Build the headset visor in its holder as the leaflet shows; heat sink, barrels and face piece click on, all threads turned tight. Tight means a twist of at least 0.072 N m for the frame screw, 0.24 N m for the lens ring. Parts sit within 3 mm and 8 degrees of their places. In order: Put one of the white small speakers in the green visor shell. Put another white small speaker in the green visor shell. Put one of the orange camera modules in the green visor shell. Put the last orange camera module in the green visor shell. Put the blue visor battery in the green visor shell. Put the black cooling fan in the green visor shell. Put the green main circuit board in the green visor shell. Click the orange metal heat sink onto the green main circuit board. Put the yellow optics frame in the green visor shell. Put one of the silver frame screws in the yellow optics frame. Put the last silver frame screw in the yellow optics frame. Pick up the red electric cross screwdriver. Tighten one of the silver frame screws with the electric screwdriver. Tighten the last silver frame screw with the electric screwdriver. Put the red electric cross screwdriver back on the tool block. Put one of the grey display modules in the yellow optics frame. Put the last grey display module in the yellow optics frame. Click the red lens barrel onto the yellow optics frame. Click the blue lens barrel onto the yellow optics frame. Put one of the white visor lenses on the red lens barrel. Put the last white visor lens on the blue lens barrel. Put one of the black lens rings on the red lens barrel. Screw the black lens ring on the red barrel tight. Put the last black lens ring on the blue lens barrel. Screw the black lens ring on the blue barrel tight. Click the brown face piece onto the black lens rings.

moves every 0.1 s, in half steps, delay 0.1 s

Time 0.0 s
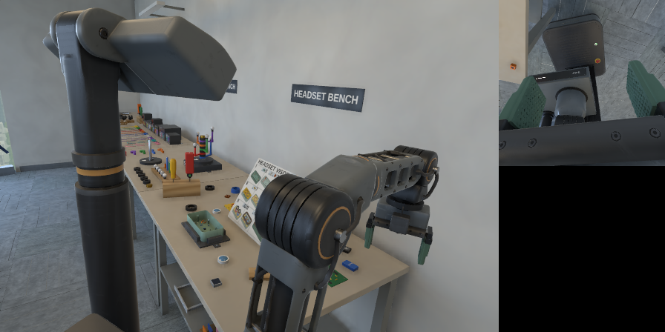C517 R584591389500600501586500449094e520545332

hold
R500498500
R500490500e500490500
R500478500e500478500
R500468500e500466500
R500462500e500460500
R500454500e500458500
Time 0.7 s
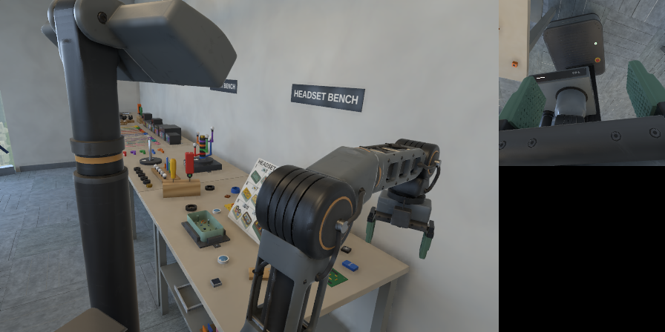C517 R584585389500600501586500449094e520538332

R500448500e500460500
R500454500e500460500
R500462500e500460500
R500460500e500460500
R500458500e500460500
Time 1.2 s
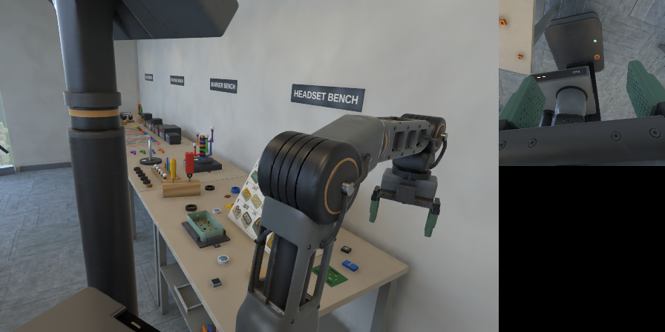C517 R584572389500600501586500449094e520527332

R500458500e500460500
R500462500e500460500
R500464500e500460500
R500462500e500460500
R500458500e500460500
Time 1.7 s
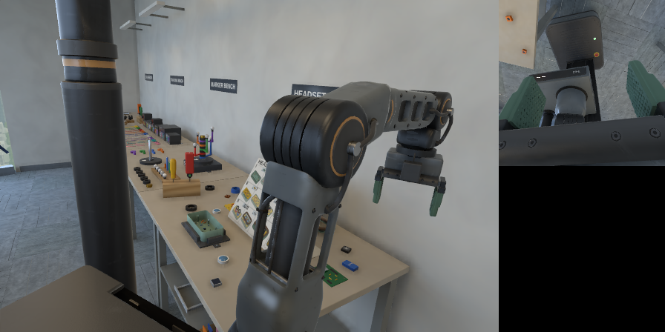C517 R584561389500600501586500449094e520516333

R500460500e500460500
R500460500e500460500
R500460500e500460500
R500460500e500460500
R500462500e500460500
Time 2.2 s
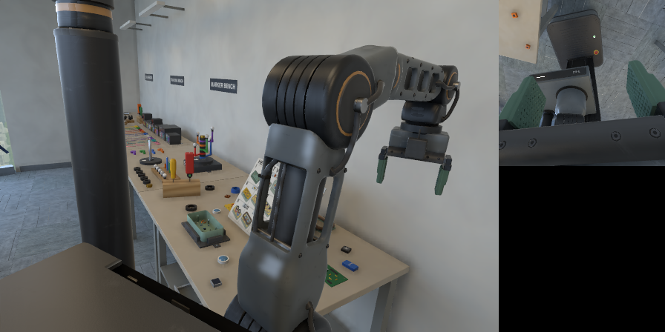C517 R584550389500600501586500449094e520505333

R500462500e500460500
R500460500e500460500
R500462500e500460500
R500464500e500460500
R500470500e500460500
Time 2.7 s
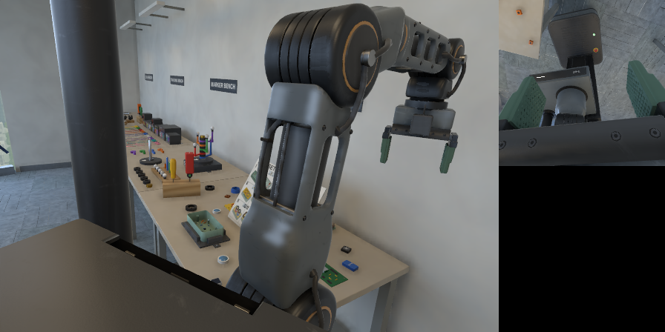C517 R584540389500600501586500449094e520496332

R500480500e500470500
R500490500e500486500
hold
hold
B500500501
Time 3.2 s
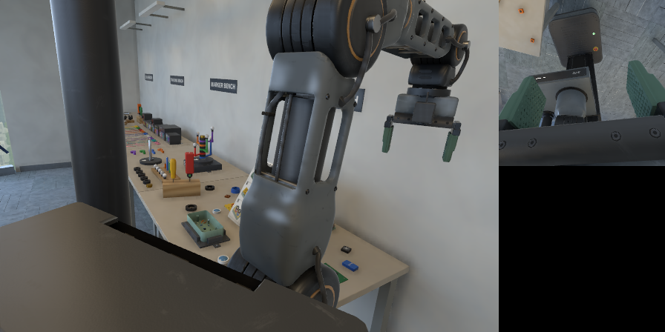C517 R584536389500600501586500449094e520489332

B499500505
B498500512
R500498500 B497500521
B496500529
B495500535
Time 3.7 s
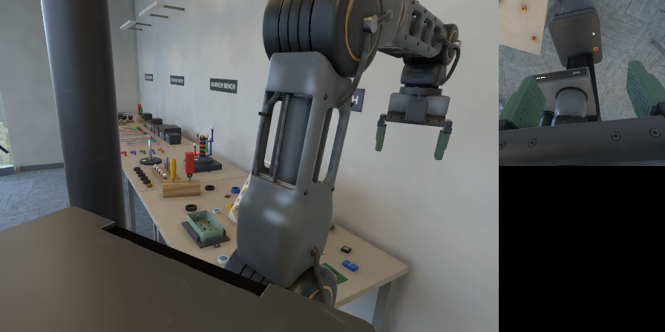C517 R579535392500600501589501454094e518489332

R498500501 B494500542
B493500548
B492500554
B491499559
B490499565
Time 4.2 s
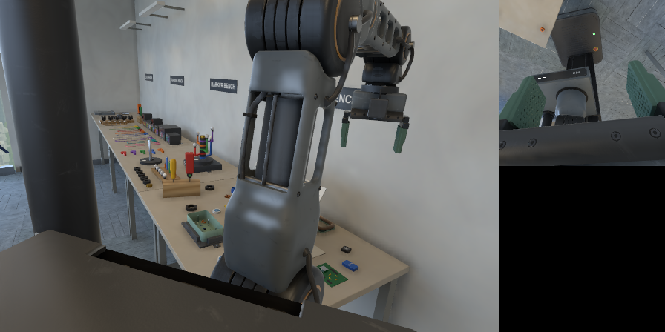C517 R563536400500600501595500469094e514489331

B490499569
B489499573
B489499576
B488499579
B488499581
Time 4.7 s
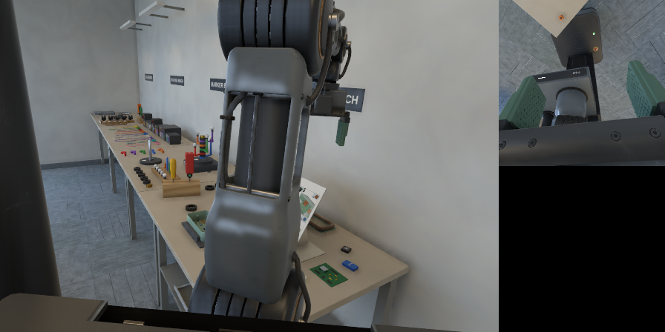C517 R532535407500600501600500499094e506489326

B488499582
B488499583
R498500501 B487499582
B488499581
B488499579
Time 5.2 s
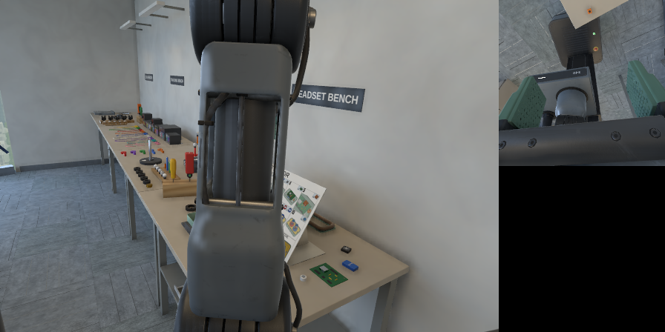C517 R499535404499600500595500531094e499489319

B489499578
B489499575
B489499571
B490499566
B491499561
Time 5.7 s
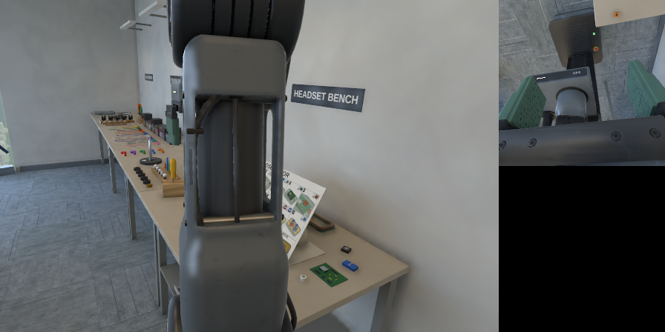C517 R474535394499600500584500554094e496489313

R501500502 B492499556
B492499551
B493499545
B495499538
R501500502 B496499530
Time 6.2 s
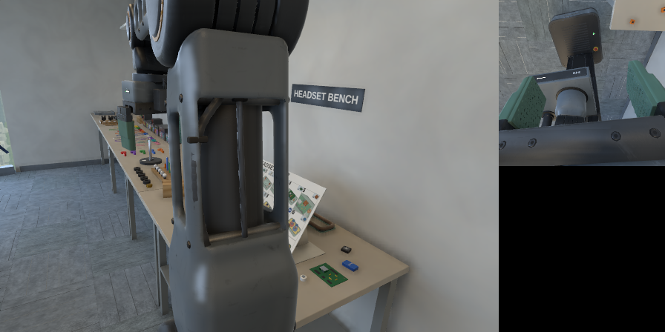C517 R457535383499600500572500570094e495489307

R501500502 B496499524
B497499516
B499499509
R501500502 B501499503
B506499501
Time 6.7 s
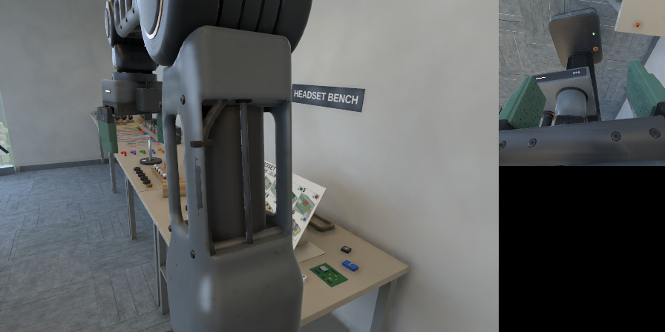C517 R452535378499600500567500574094e494489304

B512499500
B519499501
B525500504
B531500506
B536500506
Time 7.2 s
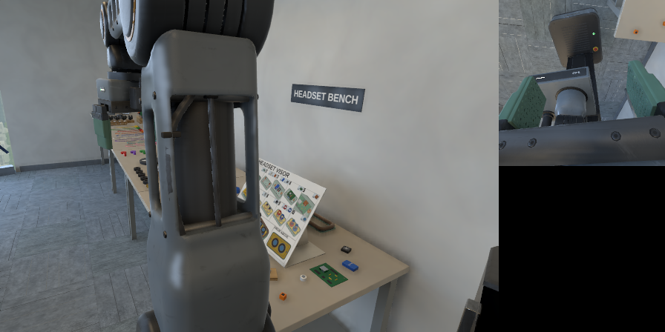C517 R444535386499600500567501574094e486489312

B542500505
B548500505
B553500505
B557501505
B559501505
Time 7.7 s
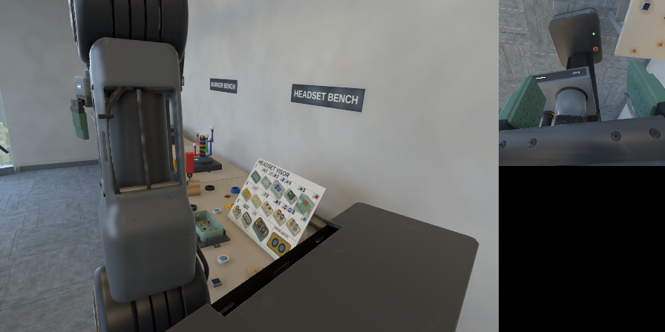C517 R424535404499600500567500574094e466489330

R500500500 B563501503
B567501502
B569501502
B571501502
B571501501
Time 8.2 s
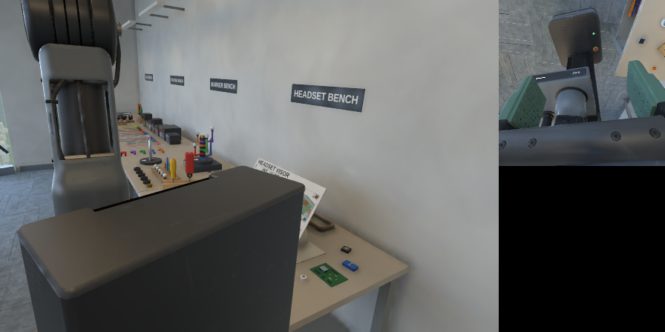C517 R395535429499600500566500575094e438489355

B571501500
B571501499
B571501499
B570500499
B568500499
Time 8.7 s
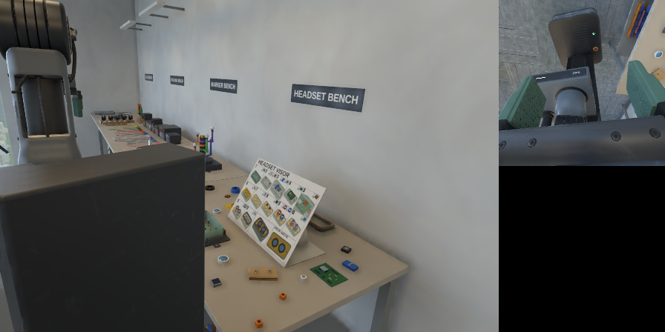C517 R365535454499600500566500575094e409489381

B564500500
B562500500
B558500500
B554500500
B549500501
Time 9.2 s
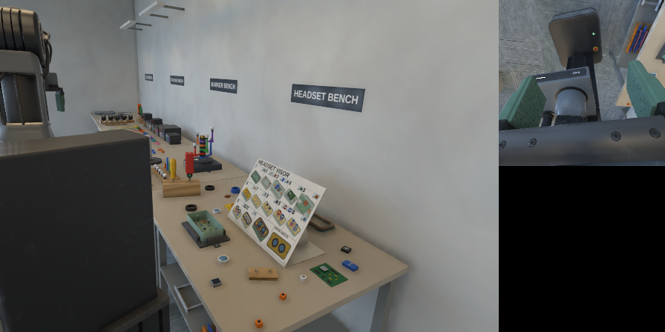C517 R340536477499600500566500575094e384489403

B544500501
B539500501
B533500500
B527500500
B521500500
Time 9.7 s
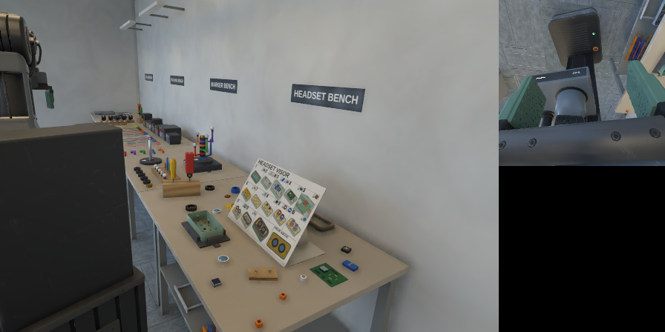C517 R325535490499600500566500575094e368489416

B514500500
B508500500
B503500499
B501500495
B501500488
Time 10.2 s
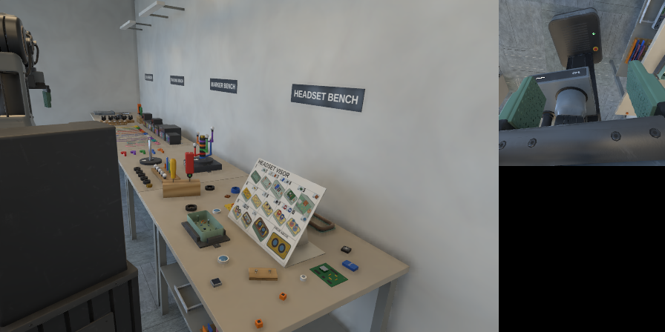C517 R322535493499600500566500575094e365489419

B503500481
B505500475
B506500470
B507500464
B508500459
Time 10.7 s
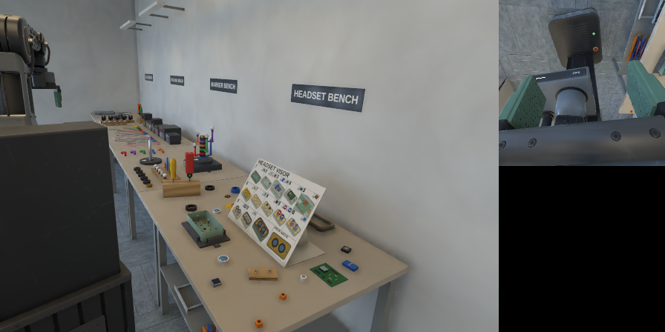C517 R329535500499600500573500568094e365489423

R501500502 B509500454
B510500449
B512500443
B513500439
B513500434
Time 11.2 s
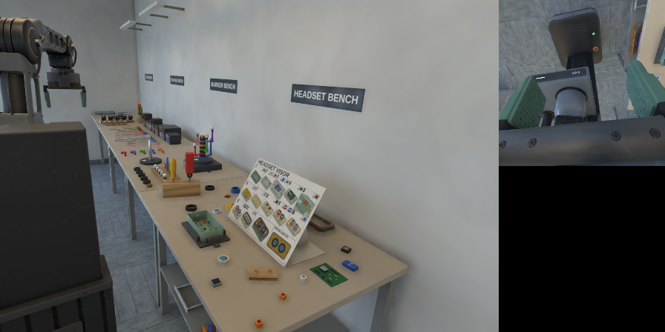C517 R346535513499600500586500552094e366489430

R502500499 B514499430
B515499427
R501500502 B515499424
B515499422
B516499419
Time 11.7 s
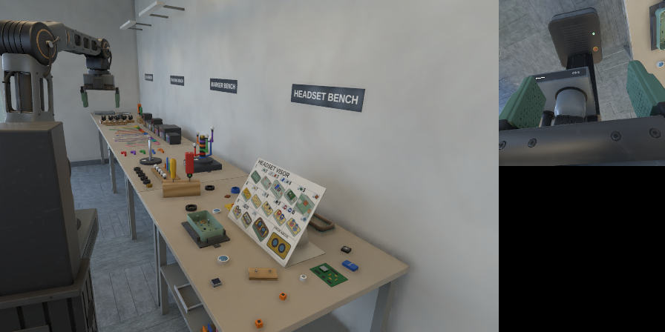C517 R373535524499600500597500526094e369490439

B517499417
B517499415
B517499414
B517499414
B517499415
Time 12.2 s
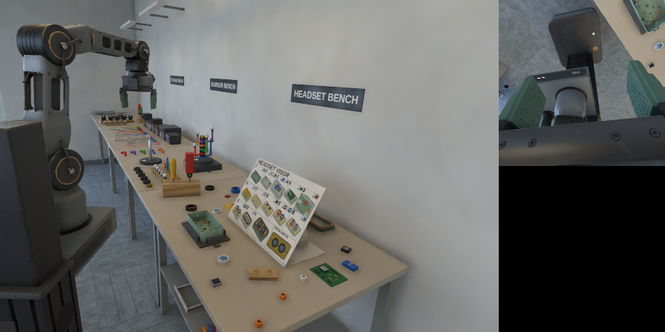C517 R406535528500600501600500494094e375489448

B517499415
B517498416
B517498417
B516499420
B516499423
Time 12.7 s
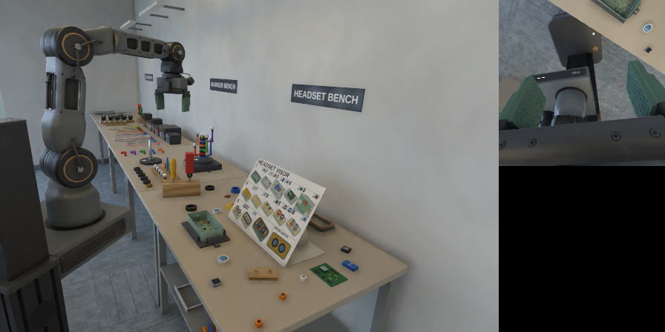C517 R438535521500600501593501464094e384489455

B515499426
B514499429
B514499433
B513499437
B512499441
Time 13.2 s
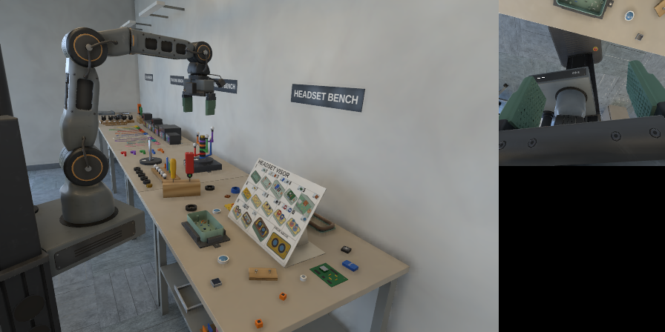C517 R460535508500600501582501442094e391490458

B511499446
B510499451
B509499456
R498500501 B508499463
B507499469
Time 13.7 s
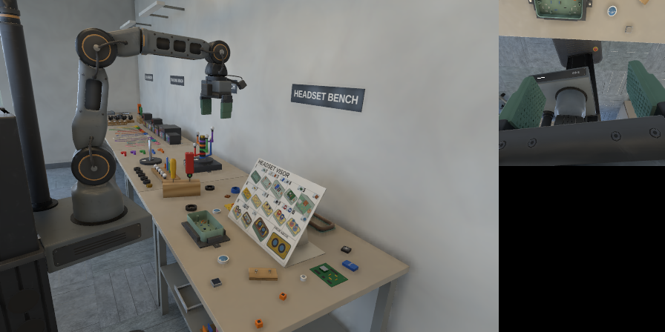C517 R477535494500600501568501427094e399489459

B505499474
B504499479
B503499485
B502499492
R499500503
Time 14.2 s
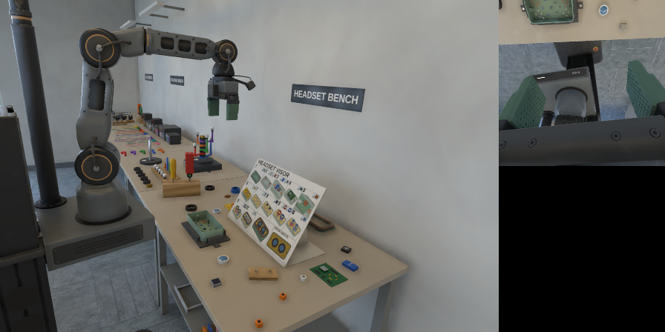C517 R482535489500600501562501422094e402489459

hold
R500500500
hold
hold
R475504516498502501500 B500500500
R446510536497502504500
